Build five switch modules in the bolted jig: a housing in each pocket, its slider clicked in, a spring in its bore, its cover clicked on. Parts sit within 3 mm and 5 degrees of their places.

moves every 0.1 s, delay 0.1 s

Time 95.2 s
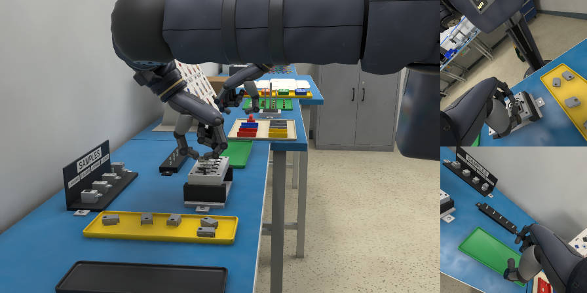C514 R516556540500600500401500513022t517521607i517572608m506544574r490541566l479539560e617488548 L496562456499600496400499510002t519467607i519444609m506455562r490457555l478458551e484499387

L501509455492500501500e494497472
L501510449491500501500e494498467
L502511446490500501500e496499465
Re501499500 L502512445490500500500e497500465
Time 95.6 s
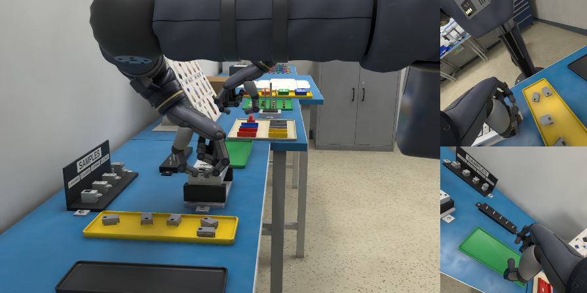C514 R516556539500600500401500513022t517521607i517572608m506544574r490541566l479539560e617487548 L497566435498599484400499510002t519467607i519444609m506455562r490457555l478458551e481498372

L502513446490500500500e499501466
Re501500500 L502514447490500501500e501501468
L502514448490500501500e501502470
L502513454491500500500e502503474
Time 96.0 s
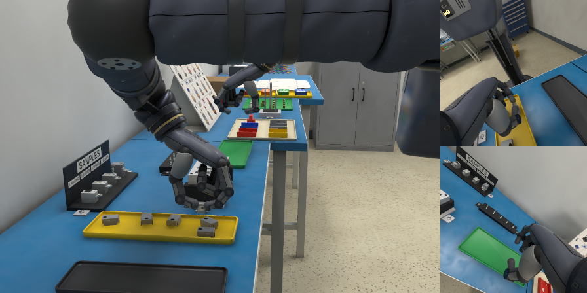C514 R516556539500600500401500513022t517521607i517572608m506544574r490541566l479539560e617487548 L498572411497595470400499510002t519467607i519444609m506455562r490457555l478458551e481499358

L501512461492500500500e502502479
L500511469493500501500e502501485
L501509475495500501500
L501508484497500500500
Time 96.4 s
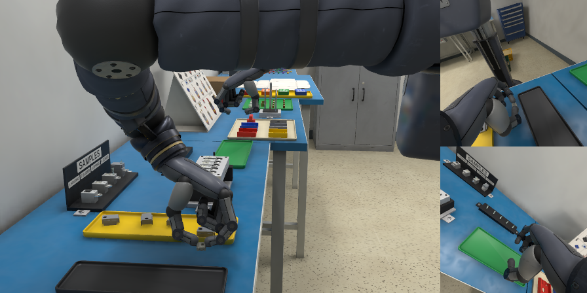C514 R516556539500600500401500513022t517521607i517572608m506544574r490541566l479539560e617488548 L498577394496591459400500510002t519467607i519444609m506455562r490457555l478458551e483500350

L501507491
L500505496
hold
hold
